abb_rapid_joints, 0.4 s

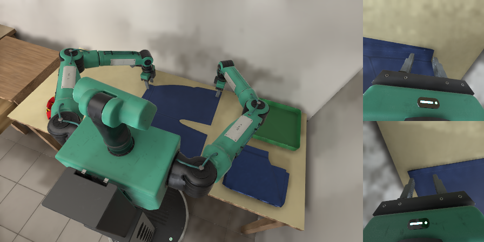R joints 84 25 -95 58 -91 81 -57, 758 -213 45, -1 0 -100, -100 -1 1, 50. L joints 89 38 -104 86 90 -75 -43, 659 229 45, 1 -1 -100, 100 -1 1, 50. Torso joints 600. Base. Camera -143 -245 1006, 53 16 -84, 34 -94 4
T_ROB_R: MoveAbsJ [83.9,24.5,-95.3,57.8,-90.5,80.7,-56.7], vmax, fine, tool0;
T_ROB_R: g_MoveTo 50.2;
T_ROB_L: MoveAbsJ [89.2,38.1,-104.1,85.8,90.2,-74.6,-42.5], vmax, fine, tool0;
T_ROB_L: g_MoveTo 49.8;
Set_torso [599.9];
Set_base [0.0,0.0,0.0];

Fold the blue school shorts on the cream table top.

T_ROB_R: MoveAbsJ [82.2,22.2,-95.4,52.7,-90.8,79.2,-59.4], vmax, fine, tool0;
T_ROB_L: MoveAbsJ [87.3,37.0,-104.5,84.3,88.9,-73.3,-42.5], vmax, fine, tool0;
Set_base [0.1,0.1,0.0];
